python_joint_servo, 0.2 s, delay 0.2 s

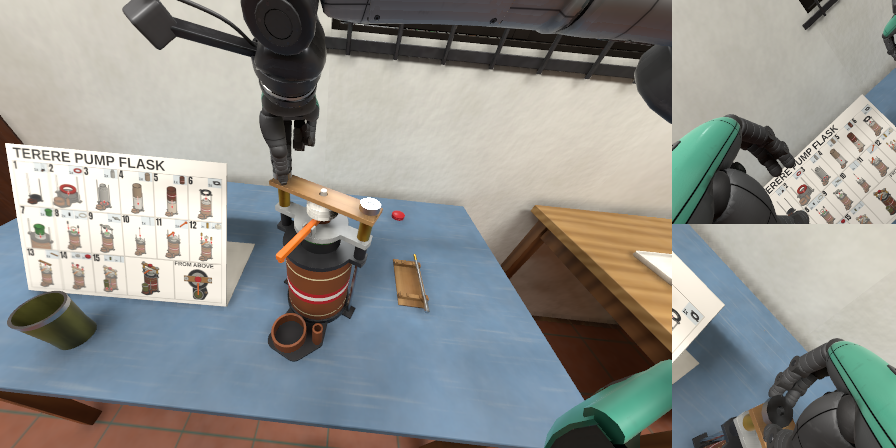R joints 145 34 -107 108 88 -79 81, 526 -64 298, 0 1 -100, 99 -14 0, 21, tips 15 29 124, 25 65 126, 7 65 125, -10 42 56, -22 42 51. L joints 88 86 -20 99 116 -88 -10, 428 372 470, 29 -20 -94, -76 54 -35, 40, tips 15 -19 124, 24 -74 126, 6 -74 125, -10 -41 66, -21 -39 60. Torso joints 160. Base. Head -19 27. Camera 191 -30 469, 71 -29 -64, -31 -95 8
right.servo_j([2.535, 0.593, -1.874, 1.892, 1.538, -1.381, 1.412])
right.gripper.move(0.021)
right.move_thumb(0.015, 0.029, 0.124)
right.move_index(0.025, 0.065, 0.126)
right.move_middle(0.007, 0.065, 0.125)
right.move_ring(-0.010, 0.042, 0.056)
right.move_little(-0.022, 0.042, 0.051)
left.servo_j([1.541, 1.507, -0.347, 1.736, 2.016, -1.530, -0.177])
left.gripper.move(0.040)
left.move_thumb(0.015, -0.019, 0.124)
left.move_index(0.024, -0.074, 0.126)
left.move_middle(0.006, -0.074, 0.125)
left.move_ring(-0.010, -0.041, 0.066)
left.move_little(-0.021, -0.039, 0.060)
torso.move(0.160)
base.move(0.000, 0.000, 0.000)
head.move(-0.327, 0.474)

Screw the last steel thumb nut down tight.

right.servo_j([2.562, 0.263, -1.959, 1.592, 1.743, -1.782, 2.104])
right.gripper.move(0.003)
right.move_thumb(0.021, 0.049, 0.118)
right.move_index(0.022, 0.050, 0.121)
right.move_middle(0.006, 0.054, 0.121)
right.move_ring(-0.011, 0.042, 0.056)
left.servo_j([1.547, 1.503, -0.343, 1.737, 2.014, -1.537, -0.171])
left.move_index(0.023, -0.074, 0.126)
torso.move(0.159)
